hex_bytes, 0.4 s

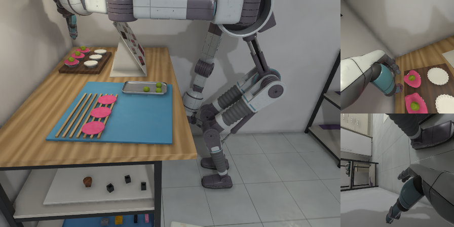R 404 1074 1569, 83 -1 56, 44 62 -64, 119, tips 21 -14 152, 30 130 154, 6 130 155. L -542 342 1341, 0 100 0, 38 0 -93, 32, tips 21 -32 153, 33 -84 154, 9 -84 154. Base. Camera 1306, 2 54 84, 100 -3 0

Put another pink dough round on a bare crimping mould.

80080080080080080000080080080080080080080080080079A8357F58058097FFBBE800800800800800800800800800800800800
